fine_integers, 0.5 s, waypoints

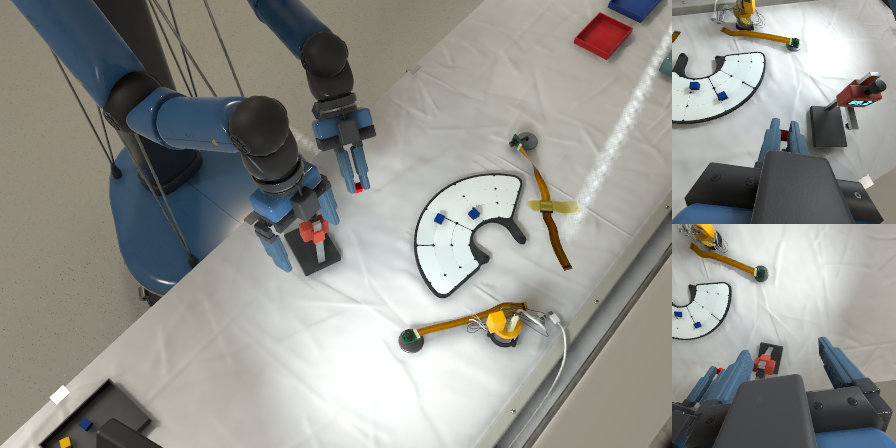R 630 -184 195, 26 0 -97, 0 -100 0, 94. L 577 -7 93, 61 -35 -71, -50 -86 0, 14. Camera 1048 -535 1099, -38 37 -85, 75 66 -4
63033,-18418,19464,-31116,11,-4085,9400,57674,-680,9263,26409,-7164,10878,1379

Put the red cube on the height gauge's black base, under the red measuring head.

63059,-18493,19503,-31122,8,-4090,9400,51647,-8604,7085,26303,-7263,10904,37
